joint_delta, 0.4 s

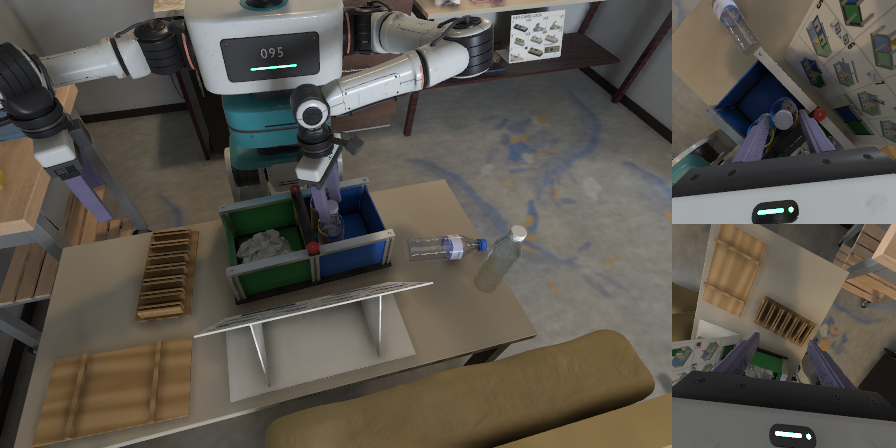R joints 86 74 -59 114 -80 115 -66, 367 -371 1082, 0 0 -100, -95 -30 0, 90. L joints 108 22 -104 113 -82 85 -33, 385 80 976, 8 13 -99, 85 -52 0, 55. Torso joints 384. Base. Camera 928 -20 1616, -61 13 -79, 19 98 1

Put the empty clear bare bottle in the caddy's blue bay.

L525501527494535527492500 B500500500
